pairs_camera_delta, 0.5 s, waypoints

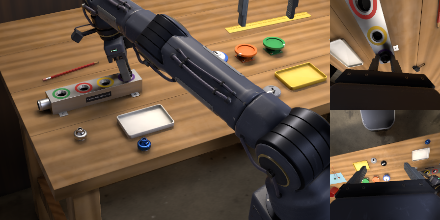R 228 -210 1231, -2 79 61, -94 19 -27, 110. L -103 -100 1461, 24 75 61, -6 -61 79, 31. Camera 876, 2 -79 -61

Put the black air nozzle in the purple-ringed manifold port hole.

R: position x=+0 y=+0 z=+0 rotation rx=+0.0 ry=+0.0 rz=+0.1 | L: position x=+0 y=+2 z=+0 rotation rx=+0.1 ry=-7.5 rz=-6.0 grip=+15
